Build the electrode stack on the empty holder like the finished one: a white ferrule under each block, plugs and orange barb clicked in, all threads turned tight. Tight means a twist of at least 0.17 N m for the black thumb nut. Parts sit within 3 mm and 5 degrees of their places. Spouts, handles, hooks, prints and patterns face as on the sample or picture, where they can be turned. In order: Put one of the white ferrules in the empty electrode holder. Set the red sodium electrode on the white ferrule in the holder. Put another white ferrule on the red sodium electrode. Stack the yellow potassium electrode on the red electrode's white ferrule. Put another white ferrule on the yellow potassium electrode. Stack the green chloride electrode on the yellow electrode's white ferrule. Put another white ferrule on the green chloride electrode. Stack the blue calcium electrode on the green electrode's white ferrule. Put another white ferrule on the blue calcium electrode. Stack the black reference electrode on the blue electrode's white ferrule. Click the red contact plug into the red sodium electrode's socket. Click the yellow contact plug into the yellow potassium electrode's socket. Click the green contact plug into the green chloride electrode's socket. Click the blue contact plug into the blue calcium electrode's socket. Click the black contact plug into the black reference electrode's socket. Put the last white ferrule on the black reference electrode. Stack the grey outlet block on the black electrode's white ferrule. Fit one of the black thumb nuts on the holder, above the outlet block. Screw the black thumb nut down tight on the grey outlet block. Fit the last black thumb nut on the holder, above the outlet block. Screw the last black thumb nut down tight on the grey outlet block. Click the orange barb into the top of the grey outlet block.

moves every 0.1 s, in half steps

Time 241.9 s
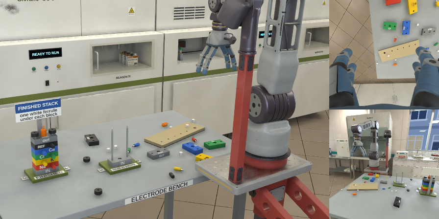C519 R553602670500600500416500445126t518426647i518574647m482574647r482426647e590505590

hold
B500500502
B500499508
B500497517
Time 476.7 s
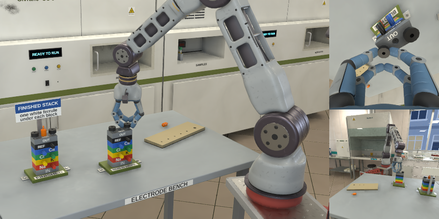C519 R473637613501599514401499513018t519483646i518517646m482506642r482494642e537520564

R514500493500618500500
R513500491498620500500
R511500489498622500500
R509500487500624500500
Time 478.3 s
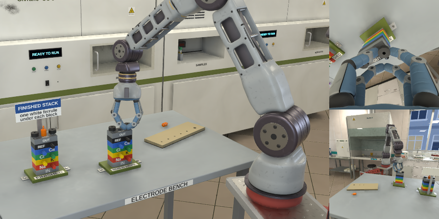C519 R472637604501599486600499502018t518483646i518517646m482506642r482494642e535522568

hold
hold
R500500500500500502500t500506498i500489496m500496498r500504498
Rt500501500i500499500m500499500r500501500
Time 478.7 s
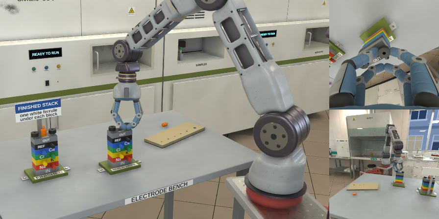C519 R472637604501599486600499501018t518483646i518517646m482506642r482494642e535522568

R498500500500500500500t500499500i500501500m500501500r500499500
R500500500500492500500
R506500500500456500500t500499500m500501500r500499500
R512500503500414500500t500499500i500500499m500501500r500499500
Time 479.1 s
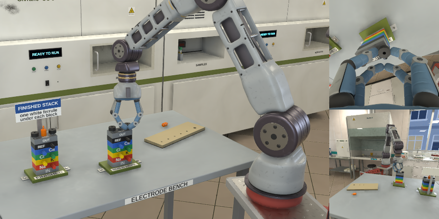C519 R473637604503599487598500522022t518482646i518520647m482507643r482492643e535522568

R514500505500392500500t500495500i500504500m500504500r500496500
R513500509500390500500t500495500i500505500m500511502r500490502
R511500511500390500500m500512503r500488503
R509502513500388500500i500501500m500510503r500490503
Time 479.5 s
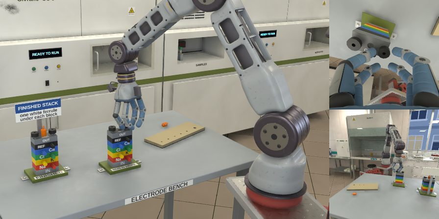C519 R476637606512599493552500585032t518477646i518524646m482518645r482482645e533523568

R505500512500388500500i500499500m500507502r500494502
R503500514502388500500r500496501
R501500514502388500500
R497500514500388500500
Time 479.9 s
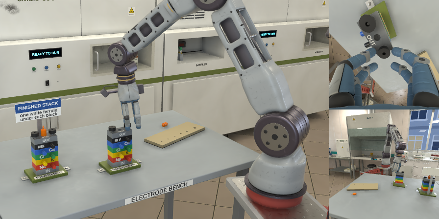C519 R476637609513599504474499596031t518477646i518523646m482522646r482477646e533522566

R493500514500390500500
R491498513500390500500
R489500511500388500500
R488500507500388500500
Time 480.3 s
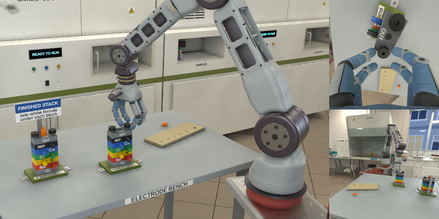C519 R474637612506599512412500548031t518477646i518523646m482523646r482477646e535521565

R488500505500388500500
R486500503502390500500
R486500501502390500500
R484500497500388500500
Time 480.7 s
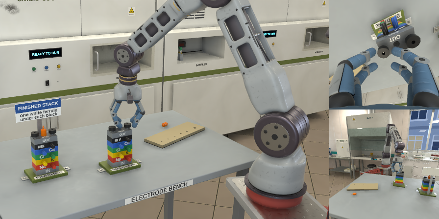C519 R471637612495599513405499470031t518477646i518523646m482523646r482477646e537519564

R486500493500390500500
R488500491500398500500
R492500496500432500500
R496500500500472500500
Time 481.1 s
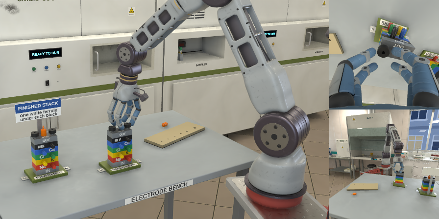C519 R468637611489599508438499422031t518477646i518523646m482523646r482477646e538519564

R500500500
hold
Ri500499500
Rt500504500i500495500m500496500r500504500
hold
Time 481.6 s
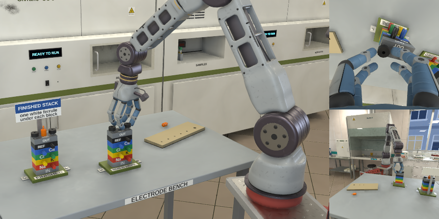C519 R468637611489599508438499421026t518479646i518521646m482521646r482479646e538519564

Rt500504500i500495500r500504500
Rt500504500i500496500m500496500r500504500
R500500500500504500500t500504500r500504500
R502500500500512500500t500504499i500494498m500495499r500505499
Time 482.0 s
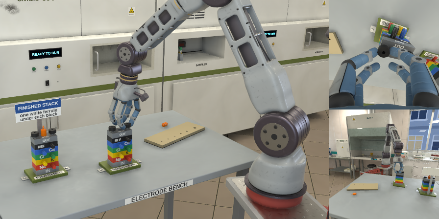C519 R468637611489599508437499423021t518482647i518518647m482517646r482483646e538519564

R506500502500544500500t500508496i500486494m500488495r500511495
R510500507500580500500t500513494i500480491m500483492r500516492
R512500505500602500500i500481492m500487494r500513494
R514500503500610500500t500514495i500481492m500492497r500508497
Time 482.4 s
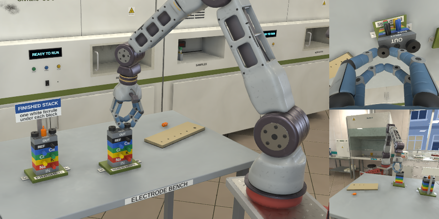C519 R470637612495599513405499470018t518482646i518516646m482506641r482494641e537519564

R516500501498612500500
R516500497498614500500
R514500495500618500500
R515500491500622500500
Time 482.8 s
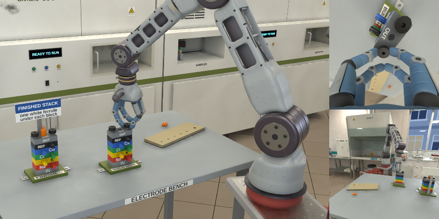C519 R474637612506599512414499551018t517483646i518516646m482506642r482494642e535520564

R511500487500622500500
R509500485500622500500
R505500482500624500500
R501500482498624500500
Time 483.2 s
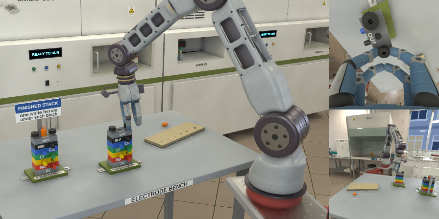C519 R476637609514599503485499599018t518483646i518517646m482506642r482494642e534522566

R497500482498622500500
R493500484500622500500
R491500485500624500500
R487500487500624502500
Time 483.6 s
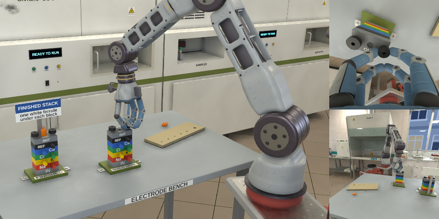C519 R476637606512599493559499581018t518483646i518517646m482506642r482494642e533523568

R485500491500624502500t501512495i499479492
R482500493500622500500i499480492
R484500497500604500500
R490500499500560500500
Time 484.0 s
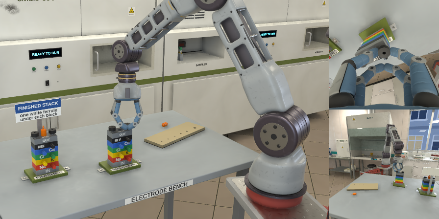C519 R472637604502599487600499505018t518483646i518517646m482506642r482494642e534522568

hold
Ri499479492
Ri499479492
Rt500507497i499487495m500496498r500504498
Rt500501500i500498500m500499500r500501500
R498500502500502502500t500499500i500501500m500501500r500499500
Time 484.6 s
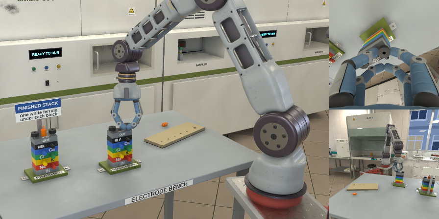C519 R472637604501599486600499501020t518483646i518518647m482506642r482493642e535522568

hold
R502500500500482500500t500499500m500501500r500499500
R508502500500438500500t500499500i500500499m500501500r500499500
R514502503500400500500t500496500i500503499m500504500r500496500
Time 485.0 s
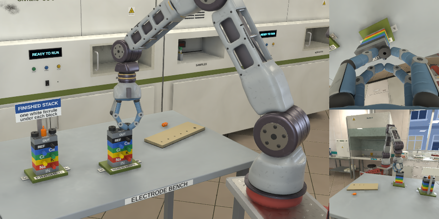C519 R473637604504599487596500529023t518482646i518521647m482508642r482492642e534522568

R516500507500386500500t500495500i500504499m500510502r500490502
R513500509500384500500t500495500i500504500m500512503r500489503
R509500511500382500500t500498500i500502500m500510503r500490503
R507500512500382500500m500507502r500493502
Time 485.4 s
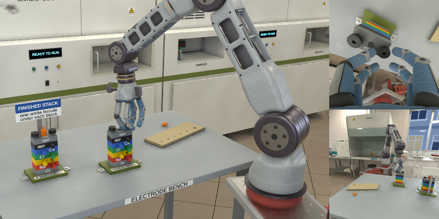C519 R476637606512599495541500591032t518476646i518524646m482520645r482480645e533523567

R505500514500382500500i500499501
R501500516502382500500m500503501r500498501
R497500516502382500500r500499501
R495500514500382500500
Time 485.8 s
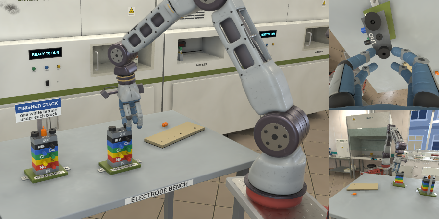C519 R476637610512599506459499591031t518476646i518523647m482523646r482477647e533522566

R491500513500382500500
R489500511500384500500
R487500509500384500500
R486500507500384500500
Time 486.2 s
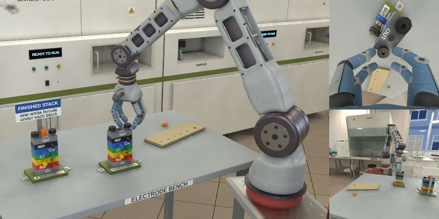C519 R473637613503599513404499529033t518476646i518525647m482523646r482477647e535520564

R484500501500384500500
R486502497500386500500i500498499
R486502495502390500500i500499499
R486500495502392500500
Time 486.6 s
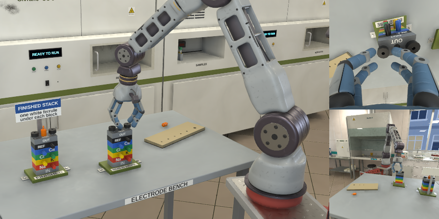C519 R470637612493599512413500451031t518476646i518523646m482523646r482477647e537519564

R488500491500394500500
R490500491500396500500i500501500
R494500492500428500500
R498500496500468500500
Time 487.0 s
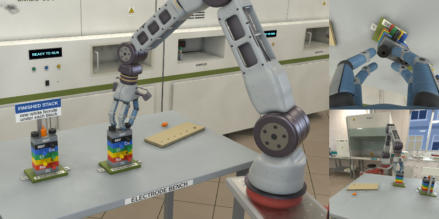C519 R468637610487599506455499411031t518476646i518523646m482523646r482477647e538519565

hold
R500500500
Rm500499500r500501500
Rt500503500i500497500m500496500r500505500
Rt500507500i500493500m500492500r500508500
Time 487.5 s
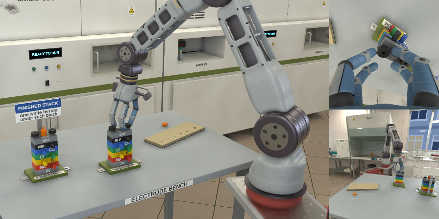C519 R468637610487599505457499410028t518478646i518522646m482521646r482480647e538519565

R500500500500502500500t500510500i500490500m500490500r500505500
Rt500503501i500494501m500495500r500505500
R500500500500504500500t500501500i500500501
R500502502500508500500t500514494i500482492m500483492r500519492
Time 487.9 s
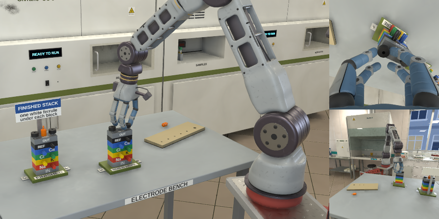C519 R468637610487599506455499411021t518481647i518518647m482514646r482486647e538519565

R504502504500538500500t500530484i500462477m500464477r500537477
R508502508500578500500t500541472i500449458m500454460r500546459
R510500509500600500500t501539474m500460466r500540465
R512500507500606500500t501539474i500449459r500540466
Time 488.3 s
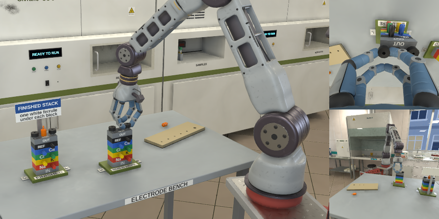C519 R470637612492599511415499447016t518484646i518516645m482504641r482495642e538519564

R512500505500608500500
R514500501500612500500
R514500497500616500500
R514500495500620500500
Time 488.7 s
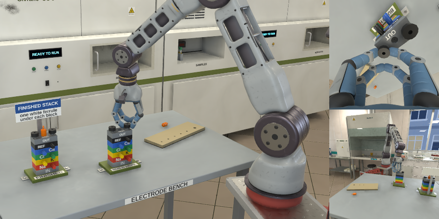C519 R473637613503599514403499525016t518484646i518516645m482504641r482496642e536520564

R513500491500622500500
R511500487500624500500
R507500484500624502500
R505500484500624502500
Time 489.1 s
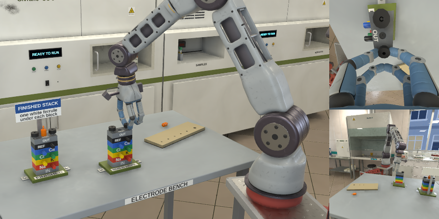C519 R476637610512599507458499591016t517484645i518516645m482504641r482496642e534521565

R501500482500624500500
R497500482500624500500
R495500484500624502500
R491500485500624502500
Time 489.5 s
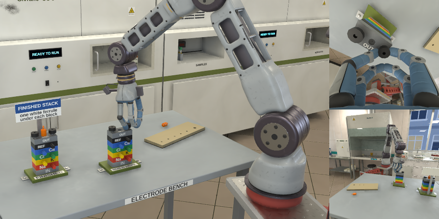C519 R476637606513599495544499590016t517484645i518516645m482504641r482496642e533522567

R487500487500624500500
R485500489500624500500
R484500493500614502500
R488500497500572502500
